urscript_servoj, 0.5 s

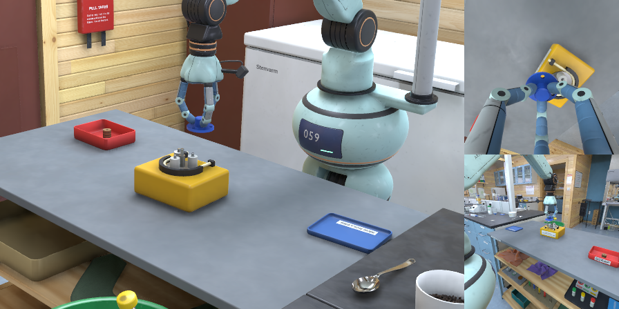R joints 0 36 80 0 59 -5, 580 -1 170, 0 0 -100, 100 9 0, 20, tips 0 -17 146, 17 9 146, -15 9 146. Torso joints 312. Base. Camera 1761 1098 680, -72 -61 -35, -66 75 5
servoj([0.0030, 0.6312, 1.3956, 0.0034, 1.0248, -0.0933])
rq_move(220)
set_thumb([0.000, -0.017, 0.146])
set_index([0.017, 0.009, 0.146])
set_middle([-0.015, 0.009, 0.146])
set_torso([0.312])
set_base([0.000, 0.000, 0.0000])

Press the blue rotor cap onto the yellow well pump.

servoj([-0.0064, 0.7994, 1.0851, -0.0039, 1.1589, -0.0721])
rq_move(246)
set_thumb([0.000, 0.000, 0.137])
set_index([-0.003, -0.002, 0.134])
set_middle([0.005, -0.003, 0.134])
